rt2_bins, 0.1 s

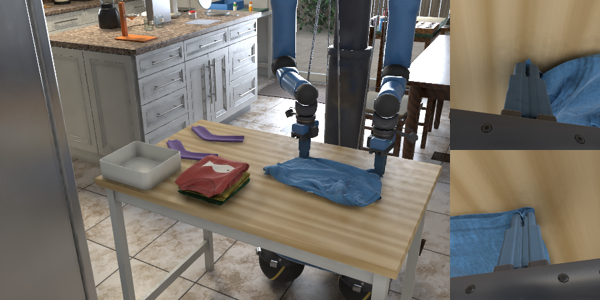R 352 -24 795, 1 0 -100, -94 33 0, 2. L 390 245 802, 0 0 -100, 98 -18 0, 3. Base. Camera 1814 457 1505, -80 -44 -41, -47 88 -3

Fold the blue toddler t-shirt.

0 127 128 128 128 128 128 222 125 130 128 128 130 134 255 128 128 128
